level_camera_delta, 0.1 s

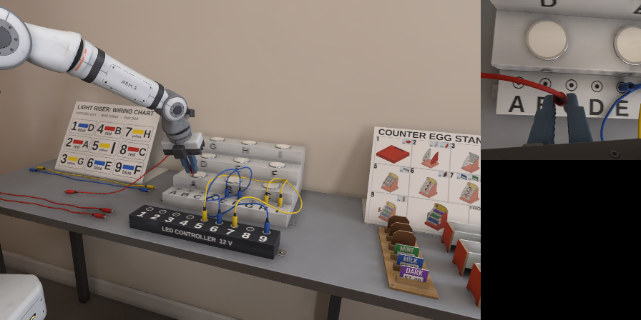R -139 298 890, 18 90 41, 97 -10 -20, 11. Base. Camera 427, 1 29 96, 100 -3 0

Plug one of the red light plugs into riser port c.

R521523510513510507489 B500500500
